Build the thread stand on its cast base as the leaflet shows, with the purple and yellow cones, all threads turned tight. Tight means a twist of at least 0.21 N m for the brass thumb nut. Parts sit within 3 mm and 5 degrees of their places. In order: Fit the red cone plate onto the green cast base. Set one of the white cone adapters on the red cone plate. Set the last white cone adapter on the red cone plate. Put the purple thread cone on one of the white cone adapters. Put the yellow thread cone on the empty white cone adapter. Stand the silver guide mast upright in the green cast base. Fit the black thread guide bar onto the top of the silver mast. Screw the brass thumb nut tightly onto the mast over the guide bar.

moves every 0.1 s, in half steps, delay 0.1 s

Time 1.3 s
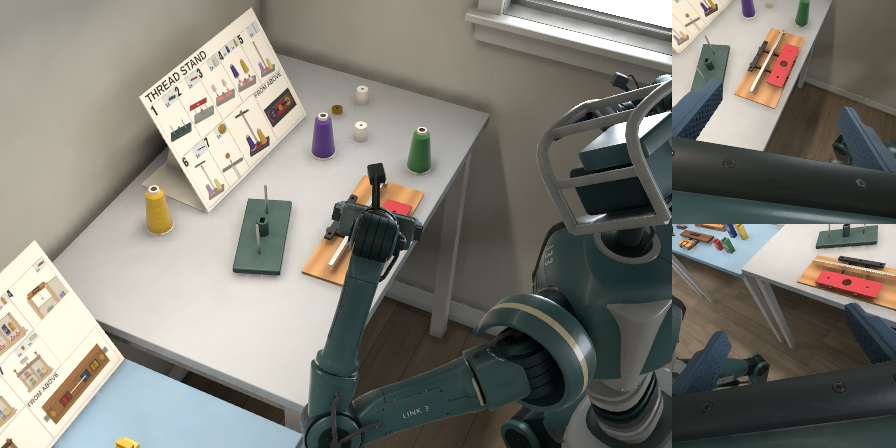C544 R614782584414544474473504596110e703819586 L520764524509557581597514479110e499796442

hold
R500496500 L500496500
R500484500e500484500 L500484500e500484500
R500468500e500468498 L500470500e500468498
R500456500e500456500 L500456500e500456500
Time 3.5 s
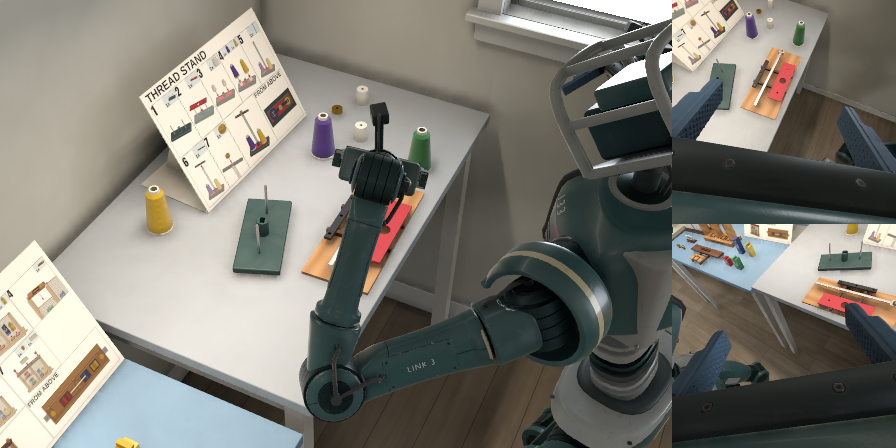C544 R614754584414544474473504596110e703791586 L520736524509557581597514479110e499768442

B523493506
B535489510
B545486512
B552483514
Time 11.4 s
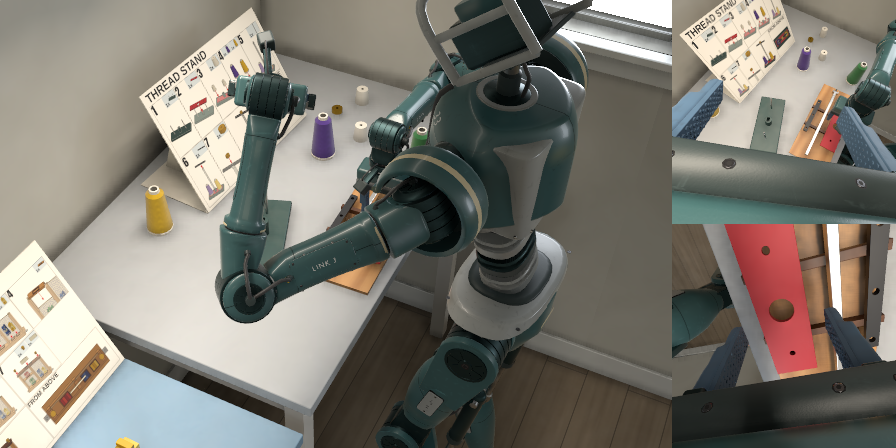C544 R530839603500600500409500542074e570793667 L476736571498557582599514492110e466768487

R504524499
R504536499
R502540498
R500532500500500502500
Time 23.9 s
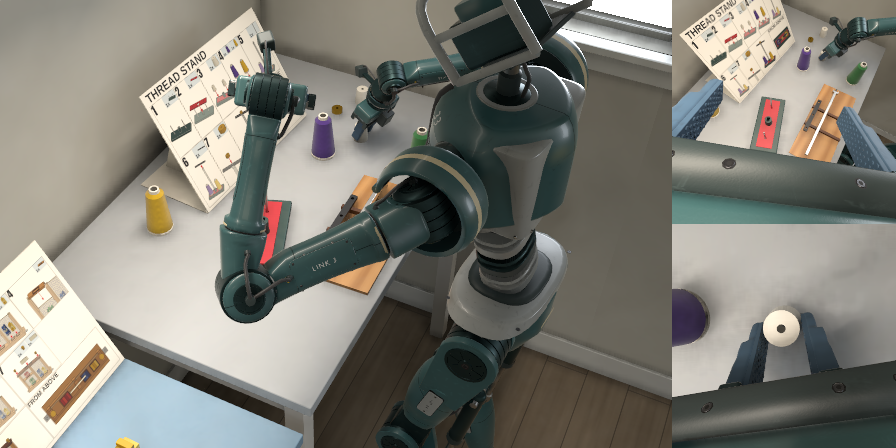C544 R521851690471592526567500574032e611788678 L476736571498557582599514492110e466768487

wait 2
R500484500
R500464500
R498438500
R498418500
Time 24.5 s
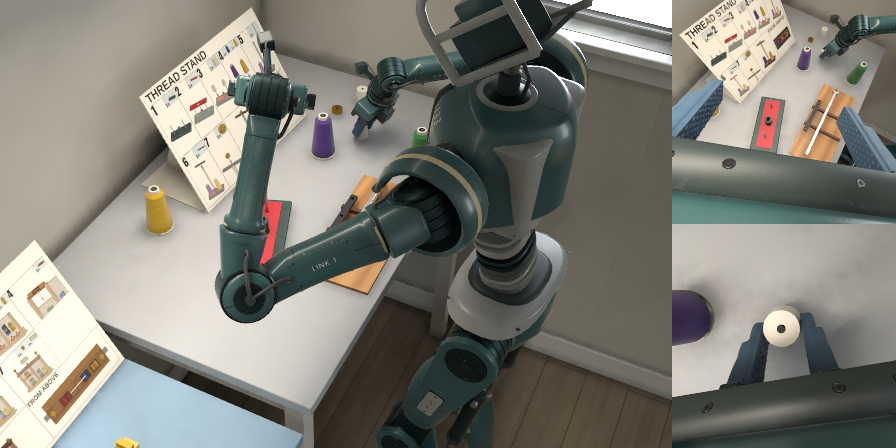C544 R521847690471592526567500574032e611786678 L476736571498557582599514492110e466768487

R495404495
R488404484500496498500
R474420460500490498500
R459442435498484500500
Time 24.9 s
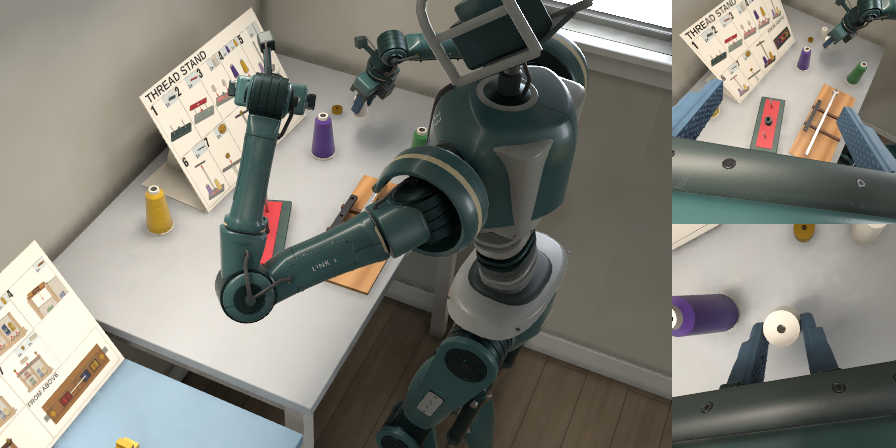C544 R520828689471592526566500575032e611781681 L476736571498557582599514492110e466768487

R452470418500480500500
R447492411500478500500
R445502409500476500500
R445502407500476500500
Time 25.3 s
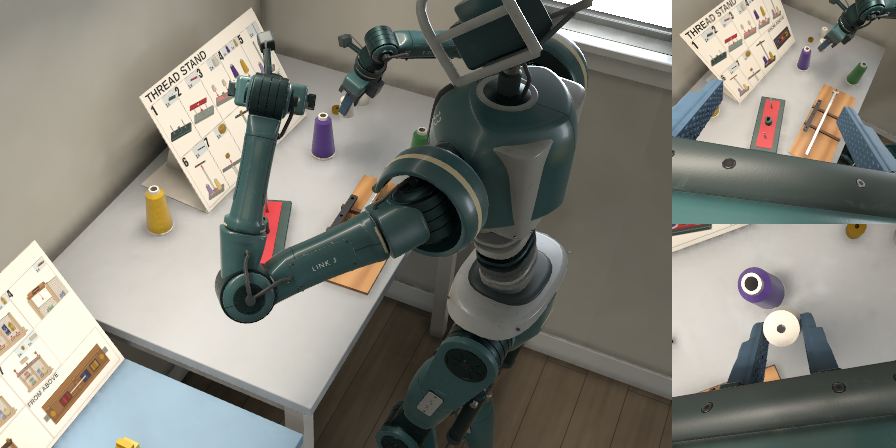C544 R510820672468592522555500583032e599783680 L476736571498557582599514492110e466768487

R445504407500476500500e426516481
R445504407500478500500e426512479
R445504407498478500500
R447502407498478500500
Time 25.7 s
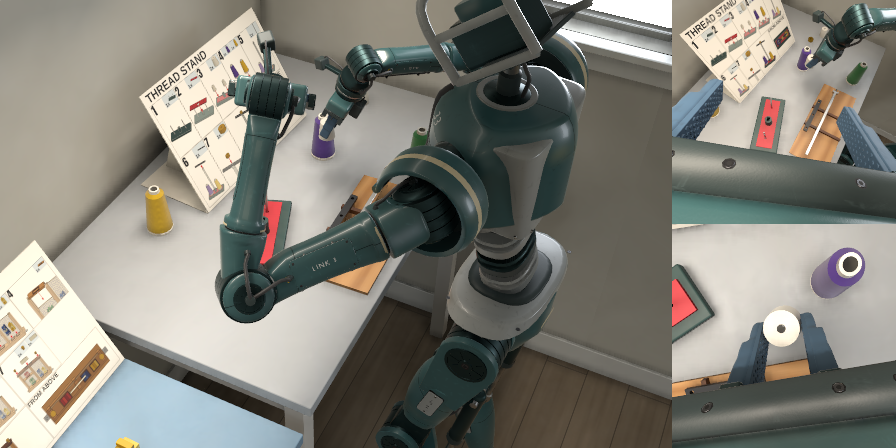C544 R499821652465592516540499592032e584787676 L476736571498557582599514492110e466768487

R447504407500476500500
R445502407500476502500
R447502409500478502500
R447502407500478500500
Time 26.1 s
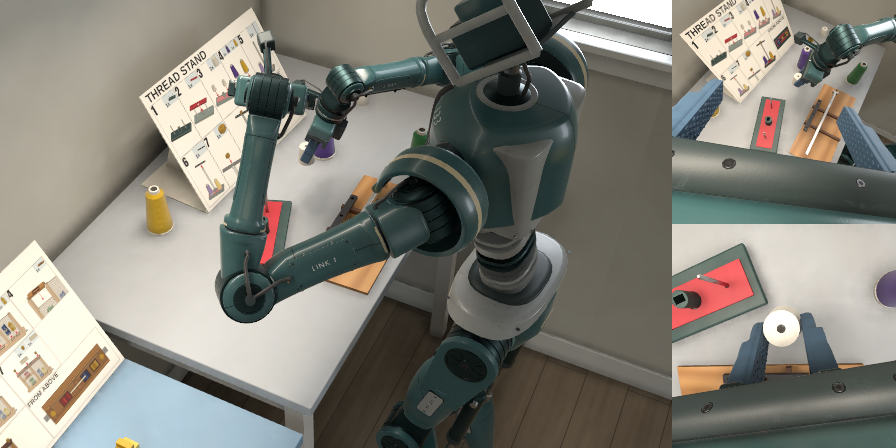C544 R488822632463592510524499597032e568789668 L476736571498557582599514492110e466768487

R447504407500476500500
R447504407500476500500
R447502409500476500500
R447502407500478500500
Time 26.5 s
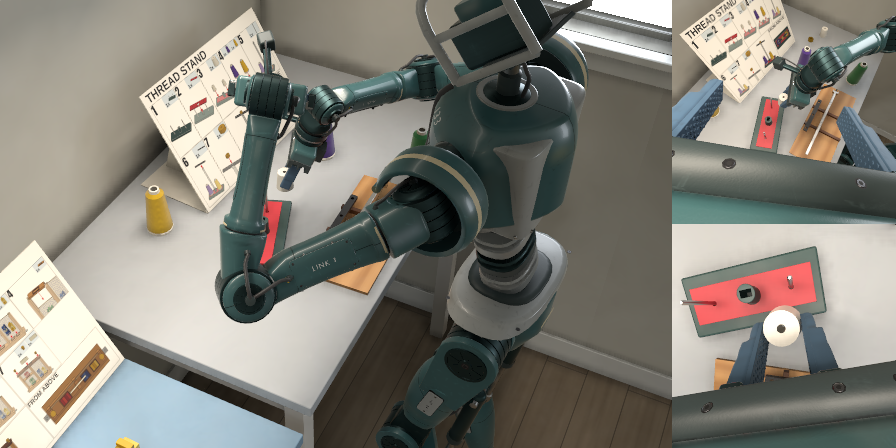C544 R476822612462593503507499600032e553789657 L476736571498557582599514492110e466768487

R451502412500478502500
R455502422500480502500
R468502443498486500500
R479500463498492500500
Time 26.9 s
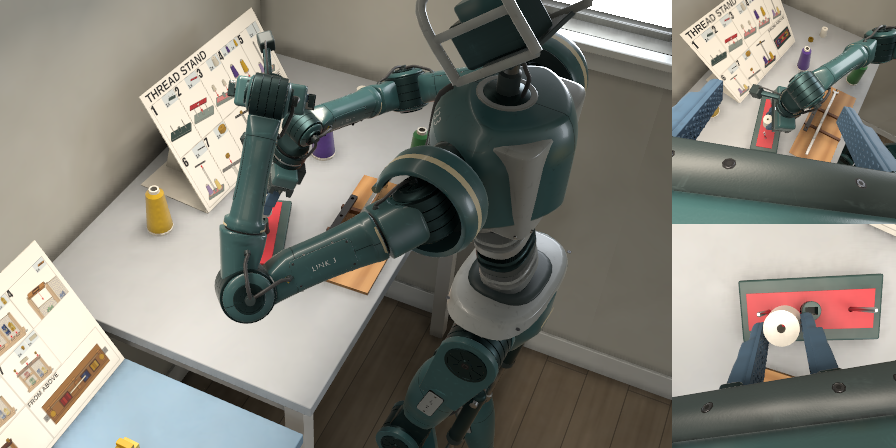C544 R466823593462593498490499600032e542787644 L476736571498557582599514492110e466768487

R491500482
R497500495500498502500
hold
hold
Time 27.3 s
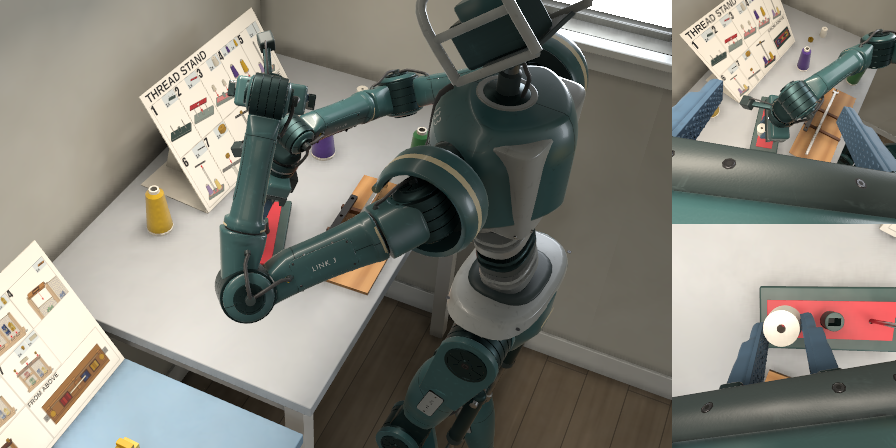C544 R463823588462592495486499599032e539786640 L476736571498557582599514492110e466768487

R504504501
R506510501
R504514503
R502514502
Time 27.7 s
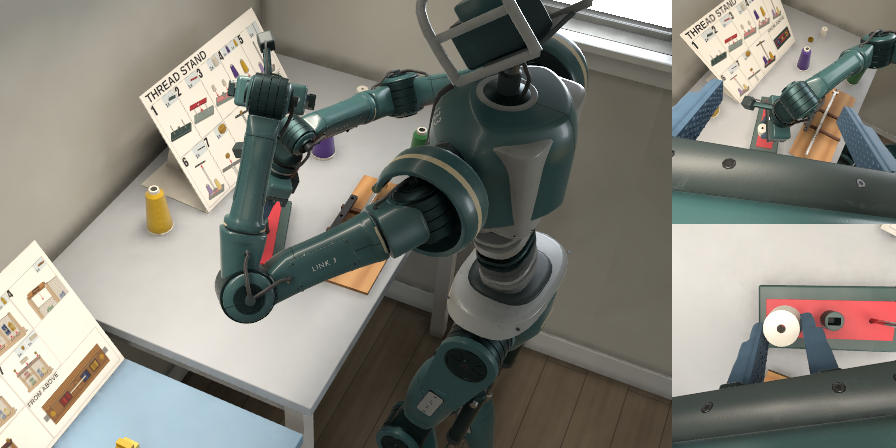C544 R464824588462592495486499599032e540787640 L476736571498557582599514492110e466768487

R500516500
R500520500
R502534500
R502546500
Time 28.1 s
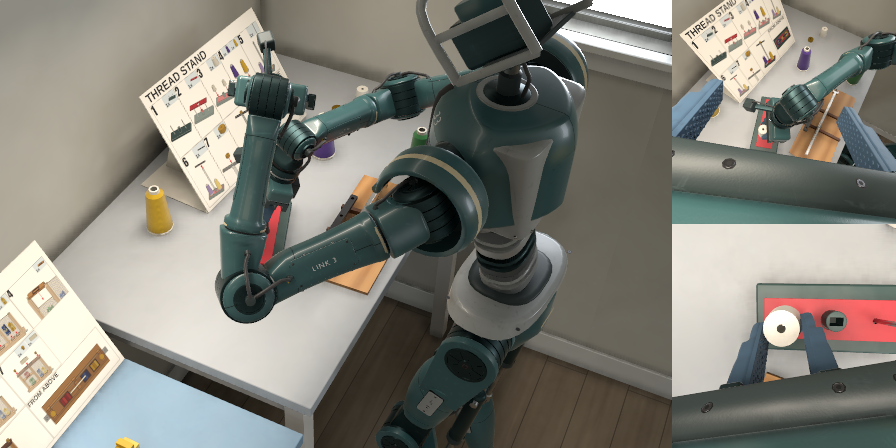C544 R464828588462592495486499599032e540788640 L476736571498557582599514492110e466768487

R500554502
R500556502
R502548502502500500500
R502536502
